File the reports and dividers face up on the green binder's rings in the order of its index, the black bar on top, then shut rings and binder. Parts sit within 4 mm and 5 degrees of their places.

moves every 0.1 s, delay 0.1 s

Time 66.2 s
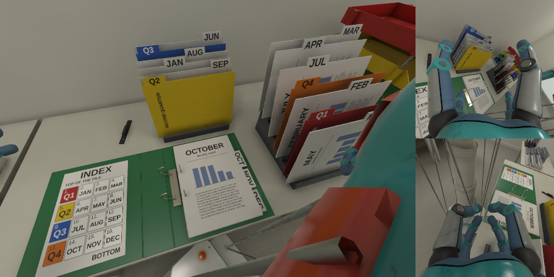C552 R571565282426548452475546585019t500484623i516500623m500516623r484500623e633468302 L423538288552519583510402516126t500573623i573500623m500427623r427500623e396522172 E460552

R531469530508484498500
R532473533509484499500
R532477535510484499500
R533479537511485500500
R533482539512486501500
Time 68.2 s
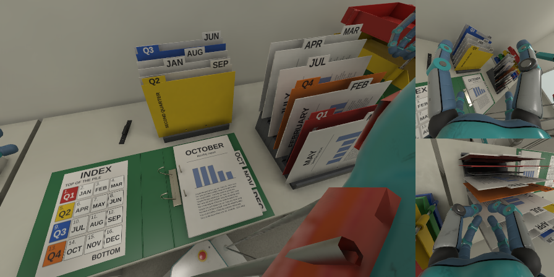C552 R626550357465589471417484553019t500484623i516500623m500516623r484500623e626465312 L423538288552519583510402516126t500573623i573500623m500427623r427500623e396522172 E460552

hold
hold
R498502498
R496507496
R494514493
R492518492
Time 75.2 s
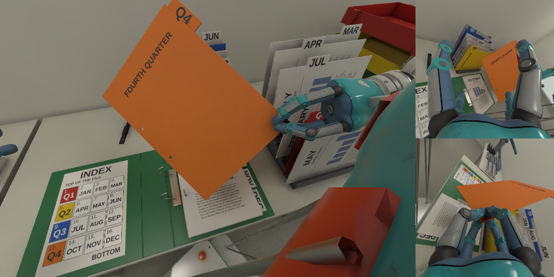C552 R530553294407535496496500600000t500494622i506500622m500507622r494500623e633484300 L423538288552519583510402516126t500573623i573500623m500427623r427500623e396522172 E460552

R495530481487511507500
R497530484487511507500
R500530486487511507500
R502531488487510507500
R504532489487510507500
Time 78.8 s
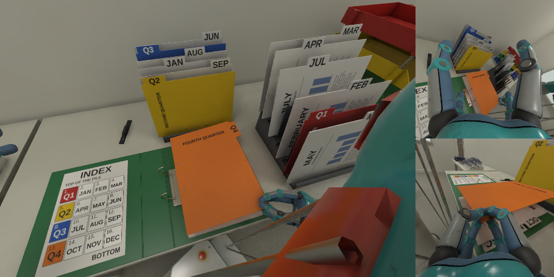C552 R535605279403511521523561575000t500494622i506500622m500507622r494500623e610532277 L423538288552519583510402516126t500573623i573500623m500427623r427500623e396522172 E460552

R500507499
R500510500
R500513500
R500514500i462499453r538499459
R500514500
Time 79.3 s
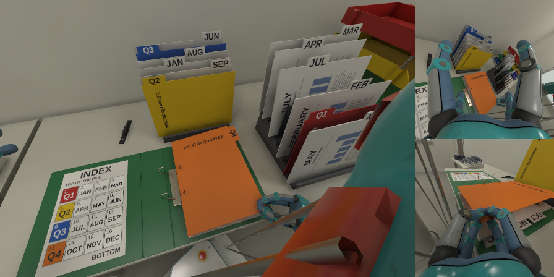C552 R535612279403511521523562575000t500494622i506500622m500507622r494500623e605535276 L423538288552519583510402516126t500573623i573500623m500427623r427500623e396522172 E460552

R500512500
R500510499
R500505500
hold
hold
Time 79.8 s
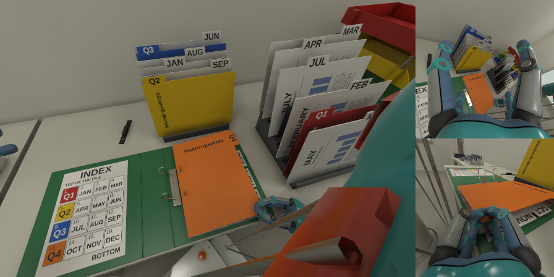C552 R535617280403511521523562575000t500494622i506500622m500507622r494500623e598540273 L423538288552519583511402516126t500573623i573500623m500427623r427500623e396522172 E460552

hold
Rt500515490i475499480m500477484r524499483
Rt500501500i499500500m500499500r501500500
Rt500499500i501500500m500501500r499500500
Rt500498500i503500500m500503500r498500500
Rt500497499i503500499m500503499r497500499
Rt500497499i503500499m500503499r497500499
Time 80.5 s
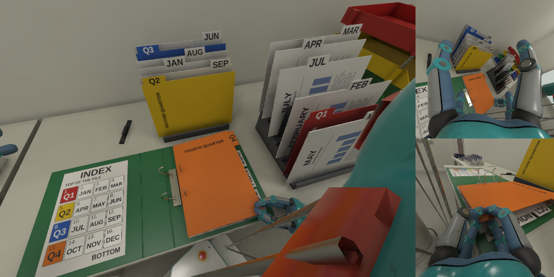C552 R535617280403511521523561576006t500491623i509500623m500510623r491500623e598540273 L423538288552519583510402516126t500573623i573500623m500427623r427500623e396522172 E460552

Rt500497499i503500499m500503499r497500499
Ri502500500
Rt500499500r497500500
Rt500501500
hold
Rt500501500m500499500r498500501
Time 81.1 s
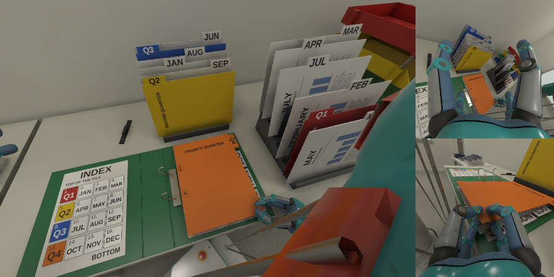C552 R535617280403511521523561576011t500489622i512500622m500513622r488500622e598540273 L423538288552519583510402516126t500573623i573500623m500427623r427500623e396522172 E460552

hold
R502499499
R505499497r499500501
R510499495m500499500
R516499492r501500500
R518495490501499499500m500498500
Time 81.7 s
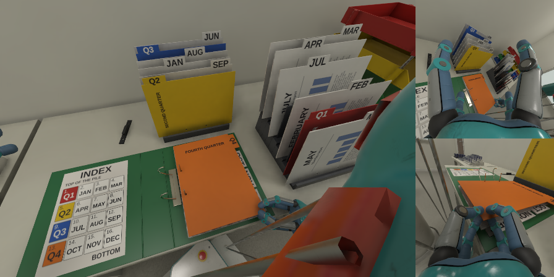C552 R539617278403511521523561576011t500489622i512500622m500513623r487500623e599540272 L423538288552519583510402516126t500573623i573500623m500427623r427500623e396522172 E460552

R515490490502498498500
R508484493505497496500t500499500i501500500m500499500r499500500
R498475496508495494500t500498501m500501501r499500500
R489468499510493491500i501500501
R483463502511492490500i501500501
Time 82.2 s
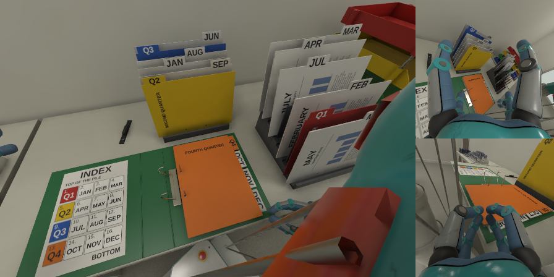C552 R542609274403517516523552582011t500488622i513500622m500512623r487500623e610533274 L423538288552519583511402516126t500573623i573500623m500427623r427500623e396522172 E460552

R479460505512491491500m500501500
R477458508513491491500t500499500
R478459511513491491500
R478460514512490490500
R478461518512489490500
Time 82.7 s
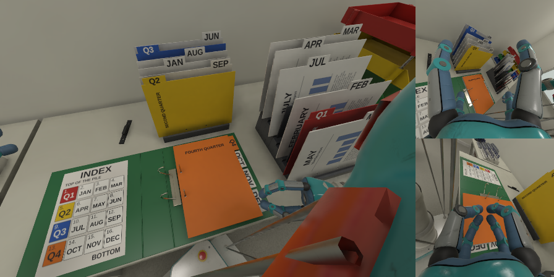C552 R531589278406532507516527595013t500486623i513500623m500513623r487500623e625516282 L423538288552519583510402516126t500573623i573500623m500427623r427500623e396522172 E460552

R479462522512489491500
R480463527512489491500
R481465530511489491500
R481466534511489491500
R482468537511489491500
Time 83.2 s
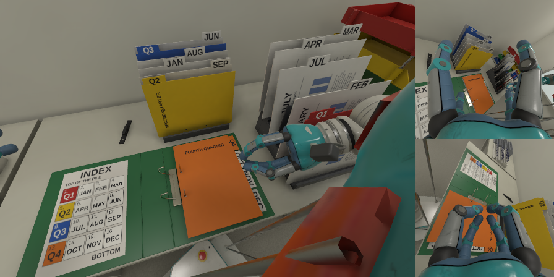C552 R519568294413550496497502600014t500486623i513500623m500513623r487500623e628506293 L423538288552519583510402516126t500573623i573500623m500427623r427500623e396522172 E460552

R483470540511488491500
R484472542510487492500
R485475545510487492500e473460557
R488477547511488492500e473459546
R491479547511487492500e475460537
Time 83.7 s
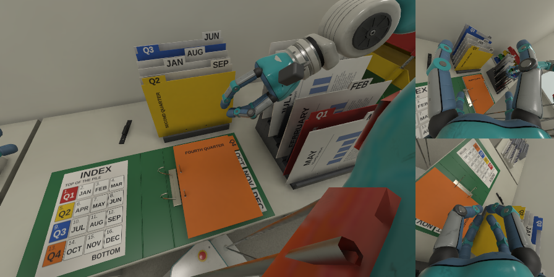C552 R512556315423563490476486596014t500486623i513500623m500513623r487500623e619492316 L423538288552519583510402516126t500573623i573500623m500427623r427500623e396522172 E460552

R493481549510487492500e477470527
R495483550510487492500
R497485550510486492500
R500488549510486493500
R504491549510487494500
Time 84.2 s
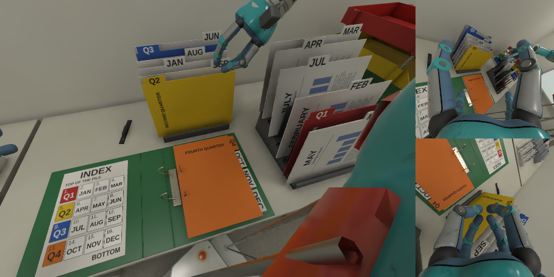C552 R510547345439578487448473581014t500486623i513500623m500513623r487500623e606479331 L423538288552519583510402516126t500573623i573500623m500427623r427500623e396522172 E460552

R508495548510487493500
R512499547511486493500
R515504545511487493500
R518508542511488494500
R518510535510489495500
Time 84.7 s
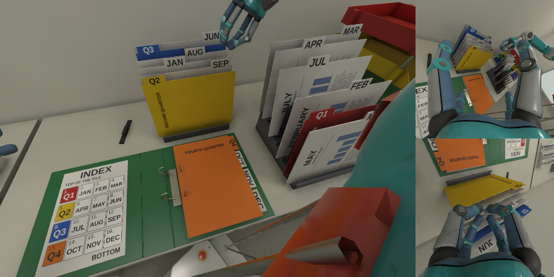C552 R517548371452587489427468560014t500486623i513500623m500513623r487500623e599482335 L423538288552519583510402516126t500573623i573500623m500427623r427500623e396522172 E460552

R515512526508491496500
R509512516506494497500
R503509508
R501504503501499499500
R500501500501500499500
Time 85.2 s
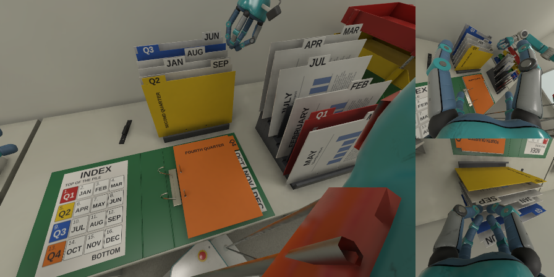C552 R522554379458590492420467550014t500486623i513500623m500514623r487500623e595485336 L423538288552519583510402516126t500573623i573500623m500427623r427500623e396522172 E460552

hold
hold
R499502500
R497507500
R495514500501499500500
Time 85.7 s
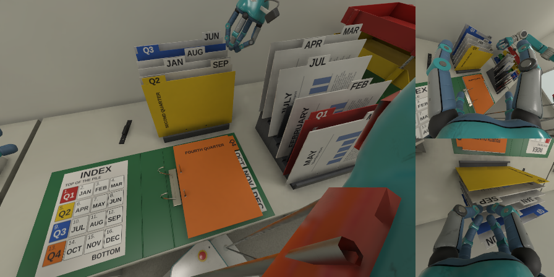C552 R521555379458591493420467550014t500486623i513500623m500514623r487500623e594486337 L423538288552519583510402516126t500573623i573500623m500427623r427500623e396522172 E460552

R493518501
R494517499501500500500
R496514498501500500500e494505501
R499510496501500500500e497502501
R499506496e500503499
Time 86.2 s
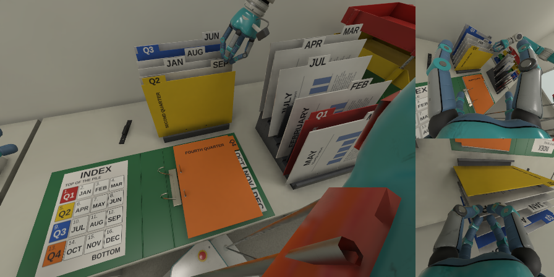C552 R518564379458591494419466548014t500486623i513500623m500514623r487500623e591490337 L423538288552519583510402516126t500573623i573500623m500427623r427500623e396522172 E460552

R500505496
R500503498
hold
hold
Rt500504500i495500500m500496500r504500500
Rm500495500r505500500
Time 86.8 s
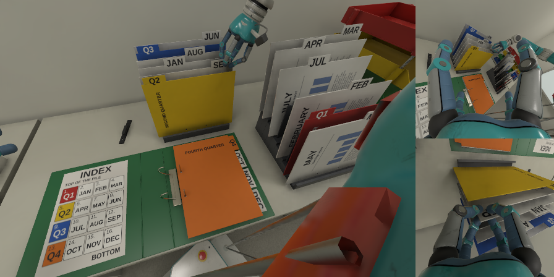C552 R518566378458591494419466548013t500487623i513500623m500513623r487500623e591491337 L423538288552519583510402516126t500573623i573500623m500427623r427500623e396522172 E460552

Rt500504500i494500500m500495500
Rt500499500i494500500m500499500r505500500
Rt500499500m500500499r502500500
Rt500513493i482500488m500480488r518500489
Rt500524483i468500471m500466472r532500472
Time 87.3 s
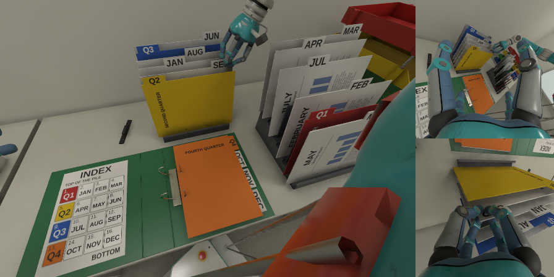C552 R518566378458591494419466548008t500490623i508500624m500511623r491500624e591491337 L423538288552519583510402516126t500573623i573500623m500427623r427500623e396522172 E460552

Rt500530475i461500455m500459458r539500457
Rt500527477m500461459r538500459
Rm500462460
Rt500526478i462500458r537500460
hold
hold
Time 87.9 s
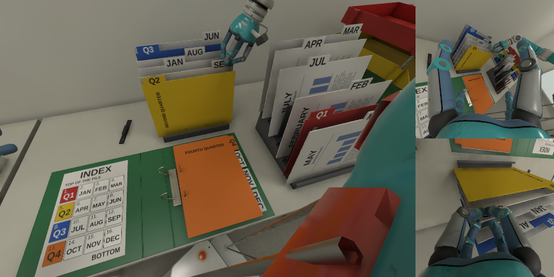C552 R518566378458591493419466548002t500493621i507500623m500508622r493500622e590492337 L423538288552519583510402516126t500573623i573500623m500427623r427500623e396522172 E460552

R500496500
R500493501
R500488502500501501500
R500483502499501502500
R500477502496501505500
R500472503494501506500t500525479i461500456r537500461
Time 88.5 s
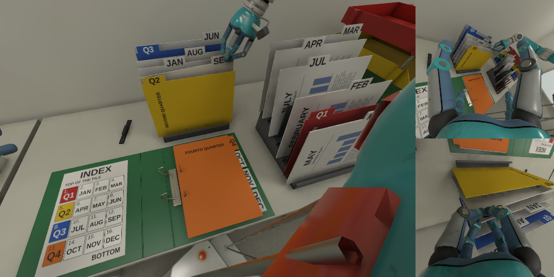C552 R518560379457590491420466549001t500493621i507500623m500508622r493500622e591489337 L423538288552519583510402516126t500573623i573500623m500427623r427500623e396522172 E460552

R500466504494501506500i462500458
R499460503495501506500
R500452502
R500446502500500503500
R499445501502500502500e508471501
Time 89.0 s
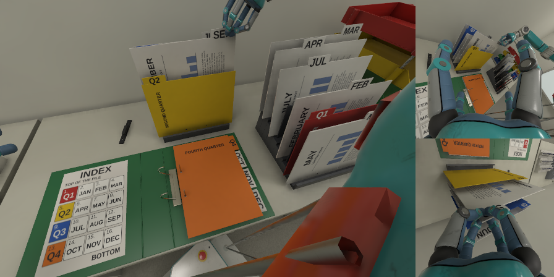C552 R517539380449585485424464553001t500493621i507500623m500508622r493500622e594481337 L423538288552519583510402516126t500573623i573500623m500427623r427500623e396522172 E460552

R499445499503500502500
R499448495502500502500i461501457m501462460r536501462
R498454490500501503500
R496465482497504504500
R494479474494506505500t500525480i462501458m501462459r536501462
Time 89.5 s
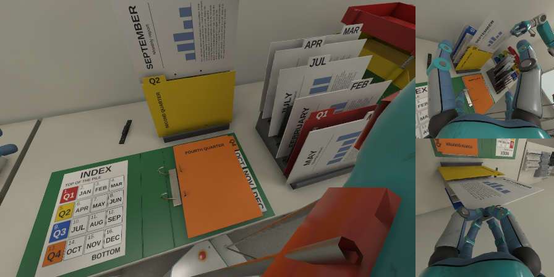C552 R516513378446583488426460554001t500493621i507500623m500508622r493500622e600468336 L423538288552519583510402516126t500573623i573500623m500427623r427500623e396522172 E460552

R492493466490508506500
R491503461487510507500
R492510459486511507500
R494513460487511508500
R495517462487512508500
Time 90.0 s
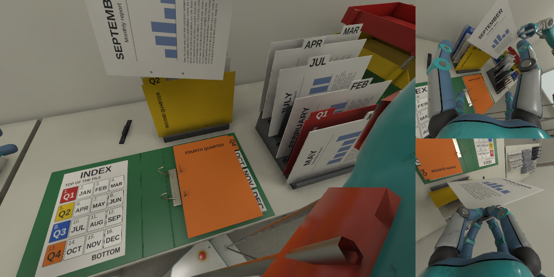C552 R511512360436575483439464571001t500493621i507500623m500508622r493500622e606466332 L423538288552519583510402516126t500573623i573500623m500427623r427500623e396522172 E460552

R497520463487512508500i462501457m501462459r536501462e514498489
R498523464488512508500e513498490
R499524465489513508500
R500525465489514508500
R501526465489514508500
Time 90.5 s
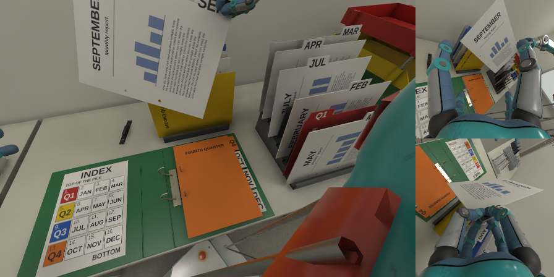C552 R509525340422561484462475589001t500493621i507500623m500508622r493500622e613466326 L423539288552519583511402516126t500573623i573500623m500427623r427500623e396522172 E460552

R502527465490514508500
R502528465490514508500
R503528465490514508500
R505528465490514508500t501525480i461501456m501462459r536501463
R507529464490514508500t501525480i462501457m501462459r536501463
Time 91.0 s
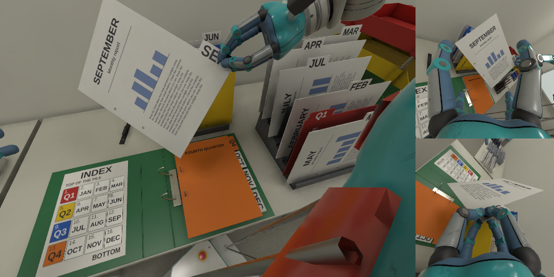C552 R510540322412547495490491599001t500493621i507500623m500508622r493500622e619478320 L423539288552519583510402516126t500573623i573500623m500427623r427500623e396522172 E460552

R508530464490514508500t501525480i462501457m501462459r536501463
R510530464489514508500t501525480i462501457m501462459r536501463
R513530466489513508500t501525480i462501457m501462459r536501463
R515530469490512507500t501525480i462501457m501462459r536501463
R517529472491511507500t501525480i462501456m501462458r536501463e497536392
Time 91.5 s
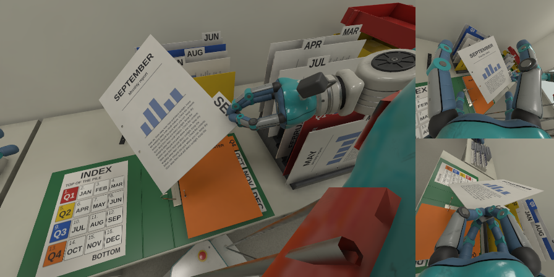C552 R515559301407534511517514598001t500493621i507500623m500508622r493500622e629512276 L423539288552519583510402516126t500573623i573500623m500427623r427500623e396522172 E460552

R518529474491510508500t501525480i461501456m501462458r536501463e484525397
R521532476489511510500t501525480i462501457m501461458r536501463e471519402
R524536477488510511500t501525480i462501457m501461458r536501463e463513420
R526538478488509512500t501525480i462501457m501461458r536501463e463511446
R527539481488508513500t501525480i462501457m501461458r536501463
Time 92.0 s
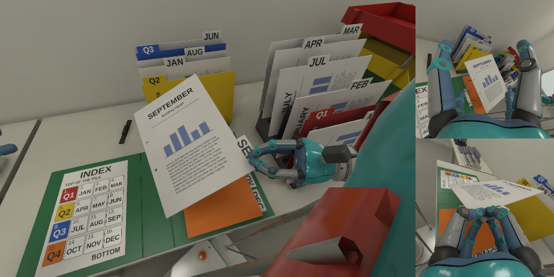C552 R525574290406524522530534589001t500493621i507500623m500508622r493500622e619520237 L423538288552519583510402516126t500573623i573500623m500427623r427500623e396522172 E460552

R527538486489506513500t501525480i462501457m501461458r536501463
R523535490491505511500t501525480i462501457m501461458r536501463
R518532493493504508500t501525480i462501457m502461458r536501463
R512525496496502506500t501525480i462501457m502461458r536501463
R506517498t501525480i462501457m502461458r536501463
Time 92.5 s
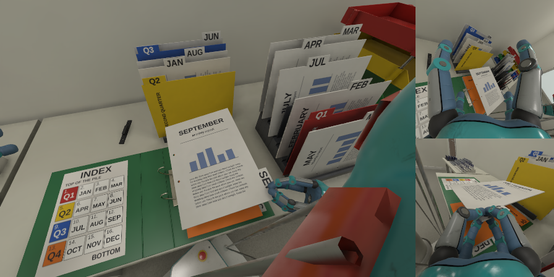C552 R539597283405510530530557576002t500493621i507500623m500508622r493500622e604529232 L423538288552519583510402516126t500573623i573500623m500427623r427500623e396522172 E460552

R502510499499500501500t501525480i462501457m502461458r536501463
R500505500t501525480i462501457m502461457r536501463
Rt501525480i462501457m502461457r536502463
Rt501525480i462501457m502461457r536502463
Rt501525480i462501457m502461457r536502463
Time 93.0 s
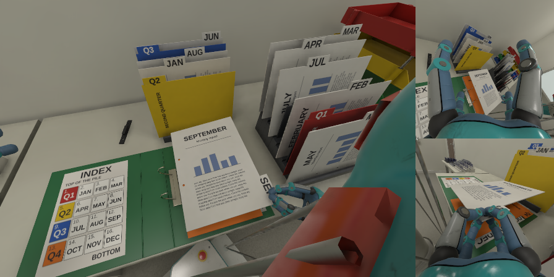C552 R540601283405510530530559575002t500493621i507500623m500508622r493500622e602531234 L423538288552519583511402516126t500573623i573500623m500427623r427500623e396522172 E460552

Rt501525480i462501457m502461457r536502463
Rt501525480i462501457m502461457r536502463
R500499499t501525480i462501457m502461457r536502463
R500500499t501525480i462501457m502461457r536502463
R500501499501499501500t501525480i462501457m502461457r536502463
R499502500t501525480i462501457m502461457r536502463
R499502500500499500500t501525480i462501457m502461457r536502463
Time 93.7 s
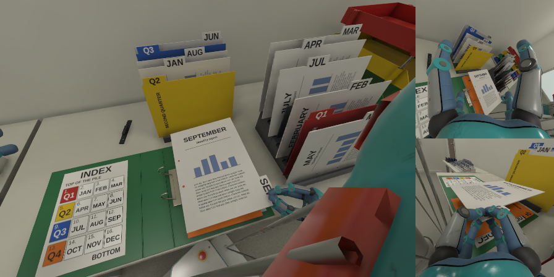C552 R539602282405509529529558576002t500493621i507500623m500508622r493500622e602532235 L423538288552519583510402516126t500573623i573500623m500427623r427500623e396522172 E460552

R499503500t501525480i462501457m502461457r536502463
R500503500t501525480i462501457m502461457r536502463
R500502500t501524480i462501457m502461457r536502463
Rt501525481i462501457m502461457r536502464
Rt501524481i462501457m502461457r536502464
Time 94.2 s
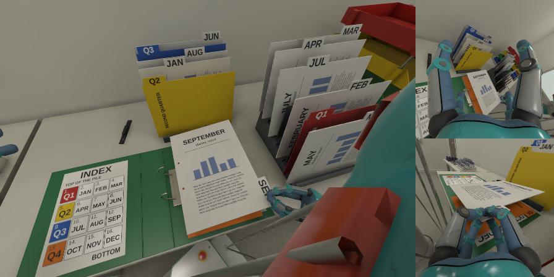C552 R539604282405510529529559576002t500493621i507500623m500508622r493500622e601533236 L423538288552519583510402516126t500573623i573500623m500427623r427500623e396522172 E460552

Rt501524481i462501457m502461457r536502464
Rt501525480i462501457m502461457r536502464
Rt501525481i462501457m502461457r536502464
Rt501525481i462501457m502461457r536502464
R500500500500500501500t501524480i462501457m502461456r536502464
Rt501525480i462501457m502461456r536502464
R500500500t501525480i462501457m502461456r536502464
R500502500500499501500t501525480i462501457m502461456r536502464
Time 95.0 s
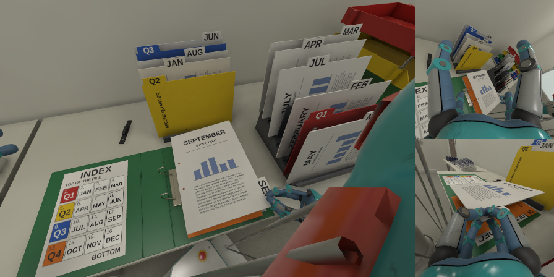C552 R539604282405510529529559575002t500493621i507500623m500508622r493500622e601533236 L423538288552519583510402516126t500573623i573500623m500427623r427500623e396522172 E460552

R500503500t501524480i462501457m502461456r536502464
R499505500t501524480i462502457m502461456r536502464
R499506500t501524480i462502457m502461456r536502464
R500508499t501524480i462502457m502461456r536502464
R500510500t501524480i462502457m502461456r536502464
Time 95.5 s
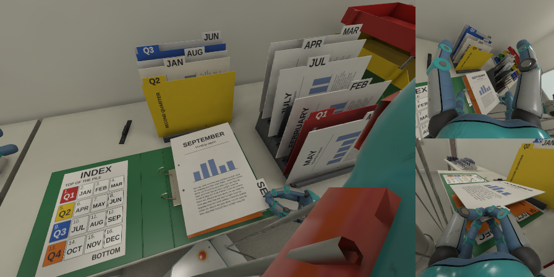C552 R539607282404510528528560575002t500493621i507500623m500508622r493500622e598536239 L423538288552519583510402516126t500573623i573500623m500427623r427500623e396522172 E460552

R500512500t501524480i462502457m502461456r536502464
R500513500t501524480i462502457m502461456r536502464e484510509
R500512499t501524481i462502457m502461456r536502465e483510508
R499510499t501524481i462502457m502461456r536502465e486509511
R500507500t501524481i462502457m502461456r536502465e492506511
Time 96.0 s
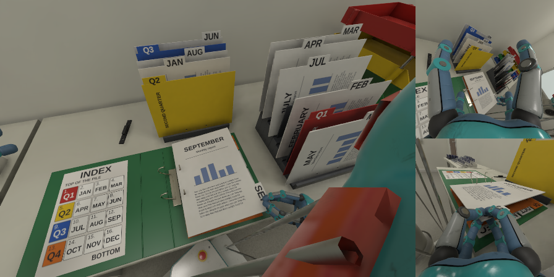C552 R539614282404510528528559575002t500493621i507500623m500508622r493500622e592540244 L423538288552519583510402516126t500573623i573500623m500427623r427500623e396522172 E460552

Rt501524481i462502457m502461456r535502465e496503506
Rt501524481i462502457m502461456r535502465
Rt501524481i462502457m502461456r535502465
Rt501524481i462502457m502461456r535502465
Rt501513491i476501482m502475481r521501485
Rt500499500i499500500m500499500r501500500
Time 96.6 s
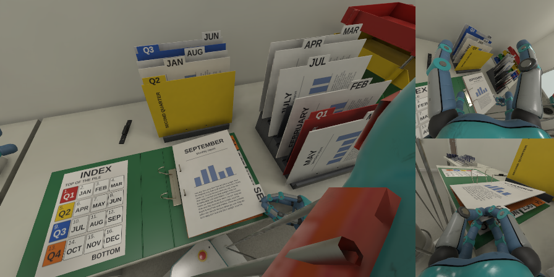C552 R539616282404510528528559575002t500493621i507500623m500508622r493500622e591541246 L423538288552519583511402516126t500573623i573500623m500427623r427500623e396522172 E460552

Rt500499500i501500500m500501500r499500500
R500499500t500498500i503500500m500503500r497500500
R500499500500501500500t500498499
hold
hold
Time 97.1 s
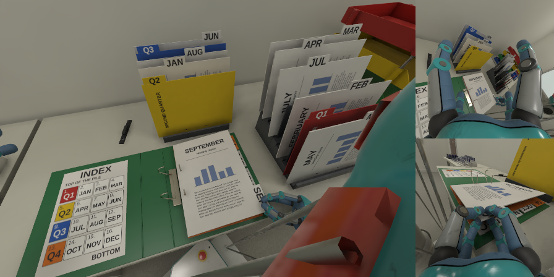C552 R539616282405510528528559575008t500490622i510500623m500511623r490500622e590541246 L423538288552519583510402516126t500573623i573500623m500427623r427500623e396522172 E460552

hold
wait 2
R503499498m500500499
R507499496
R514499494
R518497492500499500500
